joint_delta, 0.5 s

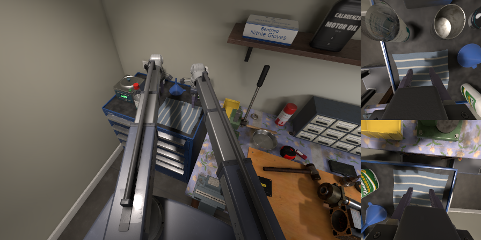R joints -30 189 189 0 -90 120, 723 221 205, 0 0 -100, -100 0 0, 42. L joints 23 152 180 0 -90 67, 724 459 204, 0 0 -100, 100 -1 0, 42. Torso joints 754. Camera 32 31 900, 59 24 -77, 38 -92 0

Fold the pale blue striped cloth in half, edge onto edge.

T442
